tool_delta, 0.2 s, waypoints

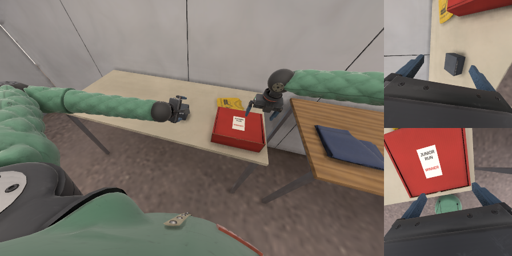R 344 457 478, 4 99 13, 96 0 -27, 110. L -57 474 553, 35 57 75, -23 82 -52, 110. Base. Head 17 49. Camera 710, 0 76 65, 100 0 0

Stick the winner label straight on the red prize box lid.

R490519483499501500500 L495496496500500500500 B500500500 E499500
